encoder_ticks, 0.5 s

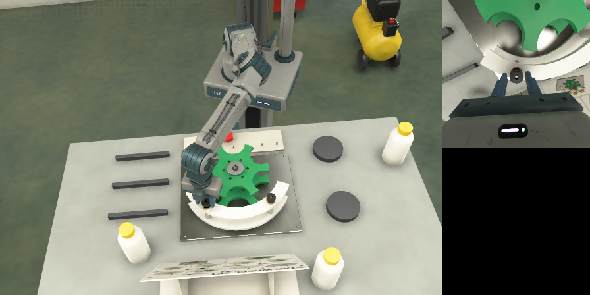R joints -30 63 -54 55 47 81 164, 724 106 129, 0 1 -100, -6 100 0, 38. Torso joints 550. Base. Camera 1306 451 1259, -56 -26 -79, -34 94 -7
1701,2762,1429,2673,2588,2965,3918,38,550,0,0,2048

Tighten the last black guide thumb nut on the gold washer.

1721,2743,1489,2670,2535,2949,3480,38,550,0,0,2048
